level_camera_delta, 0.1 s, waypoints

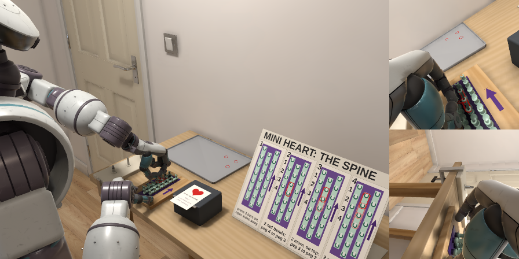R -227 803 1148, 52 62 59, -71 -7 70, 44, tips 13 15 151, 21 103 153, 8 55 93. L -171 788 1241, 6 100 -1, -74 4 -67, 0, tips 24 -49 133, 28 -62 135, 9 -56 79. Camera 832, -2 44 90, 100 5 0

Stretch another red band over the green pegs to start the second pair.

R501515500496500500497t512501502i505495501m500500500 L503502503498499501501t503482489i504517488m500500500
